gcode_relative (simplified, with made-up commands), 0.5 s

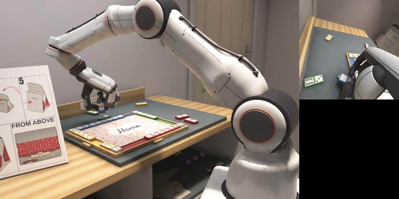R 663 -288 55, 12 -15 -98, -81 -59 -1, 8, tips 25 45 155, 25 86 157, 9 62 91, -14 59 81, -31 59 73. Base. Camera 50 648 372, 39 -89 -24, -92 -40 -2

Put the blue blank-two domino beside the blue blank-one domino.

G91 G1 X-48.6 Y-41.6 Z0.3 A1.1 B-1.4 C33.7 S0.0
M100 (middle) 0.0 1.1 -1.0
M100 (ring) -0.2 1.2 -1.5
M100 (little) -0.3 0.6 -1.0
